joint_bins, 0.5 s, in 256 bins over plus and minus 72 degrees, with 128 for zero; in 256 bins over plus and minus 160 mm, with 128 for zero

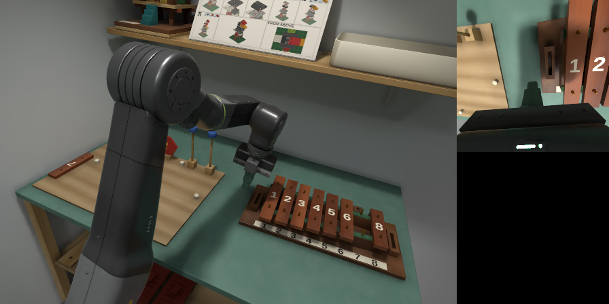R joints 7 32 74 10 76 -11, 563 -82 103, 1 16 -99, 3 -99 -16, 0. Torso joints 264. Base. Camera -81 -255 606, 80 30 -51, 40 -91 9

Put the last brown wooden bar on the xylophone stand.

107 122 138 136 120 147 1 128 128 128 128
